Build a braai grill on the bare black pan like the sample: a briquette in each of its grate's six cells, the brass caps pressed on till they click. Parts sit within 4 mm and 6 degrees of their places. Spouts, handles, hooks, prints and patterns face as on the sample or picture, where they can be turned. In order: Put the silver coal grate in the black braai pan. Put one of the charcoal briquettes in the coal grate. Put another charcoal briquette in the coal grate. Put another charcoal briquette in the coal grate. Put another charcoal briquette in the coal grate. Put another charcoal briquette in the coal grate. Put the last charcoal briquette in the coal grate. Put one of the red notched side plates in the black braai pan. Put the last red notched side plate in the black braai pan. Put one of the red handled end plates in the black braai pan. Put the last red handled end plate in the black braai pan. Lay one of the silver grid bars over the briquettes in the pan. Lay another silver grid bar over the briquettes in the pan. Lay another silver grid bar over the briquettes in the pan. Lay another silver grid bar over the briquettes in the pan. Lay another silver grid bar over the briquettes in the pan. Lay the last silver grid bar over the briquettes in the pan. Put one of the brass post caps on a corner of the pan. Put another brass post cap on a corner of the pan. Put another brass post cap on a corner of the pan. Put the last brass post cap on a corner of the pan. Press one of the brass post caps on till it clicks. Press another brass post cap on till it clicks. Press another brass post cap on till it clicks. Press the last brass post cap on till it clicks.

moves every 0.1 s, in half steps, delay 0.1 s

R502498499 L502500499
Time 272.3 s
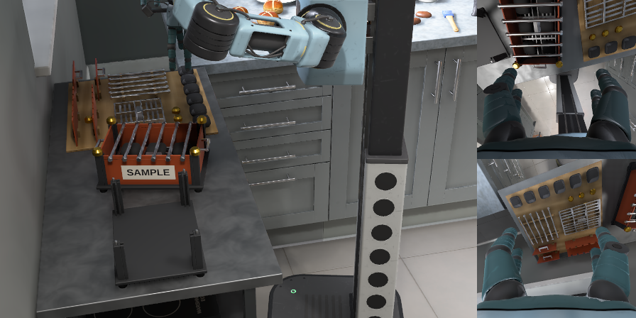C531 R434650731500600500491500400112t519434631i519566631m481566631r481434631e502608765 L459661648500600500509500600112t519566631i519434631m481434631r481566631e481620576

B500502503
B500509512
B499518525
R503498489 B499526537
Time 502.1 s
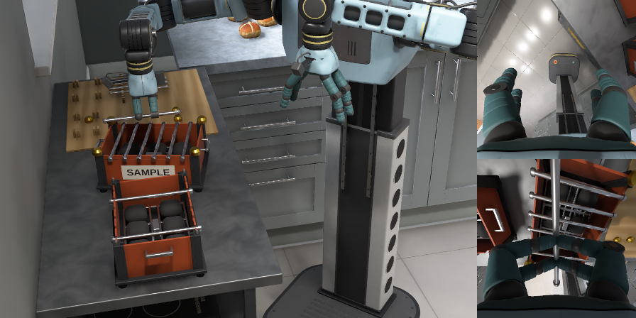C531 R437694618501600504482497598000t519493607i519507607m481507607r481493607e440654689 L532661574500600500417500556112t519566631i519434631m481434631r481566631e606619558

R527536365502500504500r500514487
R527540365504500503500
R526540370
R521540379
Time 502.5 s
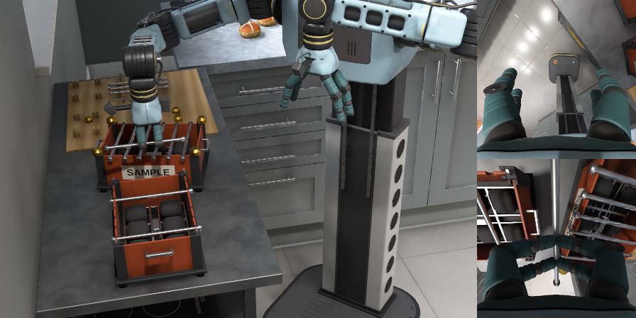C531 R441699598500600506483494598000t519493607i519507607m481507607r481493607e443656671 L532661574500600500417500556112t519566631i519434631m481434631r481566631e606619558

R518538403499498503500
R512538435499498503500
R506530468
hold
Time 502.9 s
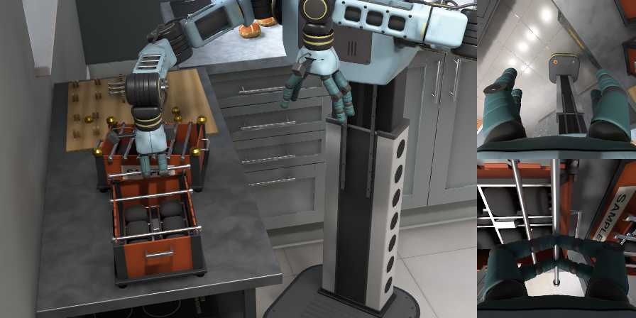C531 R444707580500600508482492598000t519493607i519507607m481507607r481493607e453657652 L532661574500600500417500556112t519566631i519434631m481434631r481566631e606619558

R497508499
hold
hold
hold
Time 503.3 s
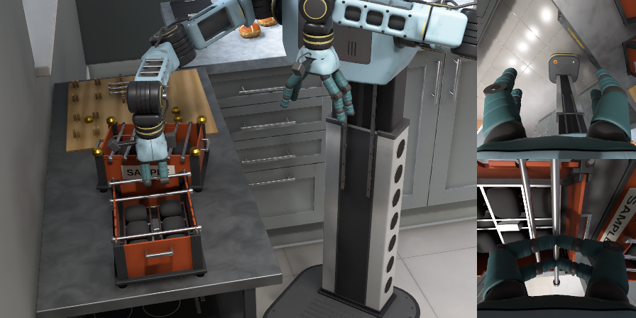C531 R444708579499600507482493598000t519493607i519507607m481507607r481493607e453657651 L532661574500600500417500556112t519566631i519434631m481434631r481566631e606619558

hold
hold
R502498504
R501498506
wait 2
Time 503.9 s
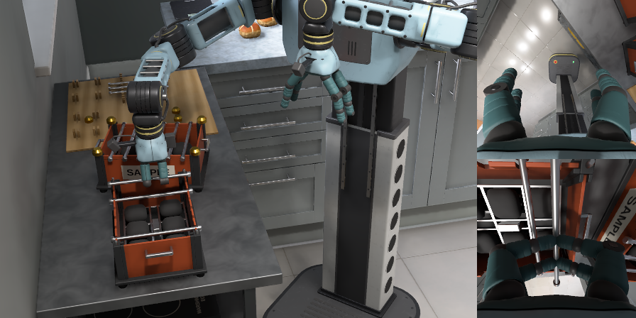C531 R444708579499600507482493598000t519493607i519507607m481507607r481493607e453657652 L532661574500600500417500556112t519566631i519434631m481434631r481566631e606619558

hold
hold
R502506504
R502516504
R502522504500502500500
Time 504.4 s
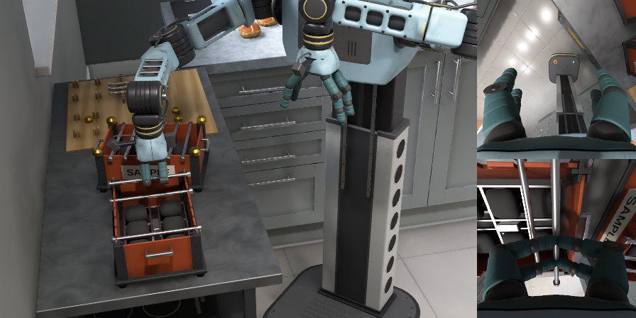C531 R444709579499600507482493598000t519493607i519507607m481507607r481493607e453657652 L532661574500600500417500556112t519566631i519434631m481434631r481566631e606619558

R502522504
R501520502
R501518502
hold
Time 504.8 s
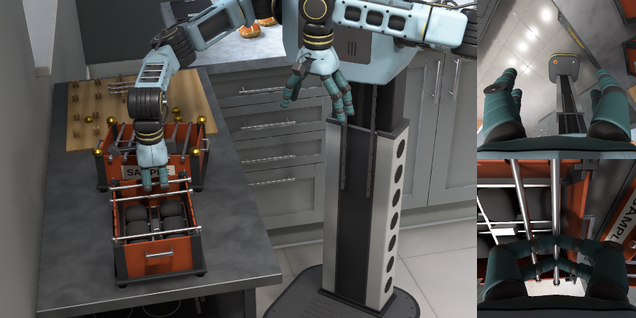C531 R444713579500600507483493598000t519493607i519507607m481507607r481493607e453659652 L532661574500600500417500556112t519566631i519434631m481434631r481566631e606619558

hold
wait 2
Rt500506496i500490492m500490492r500511490
Rt500502499i500496498m500497498r500504497
Rt500499500i500501500m500501500r500499500
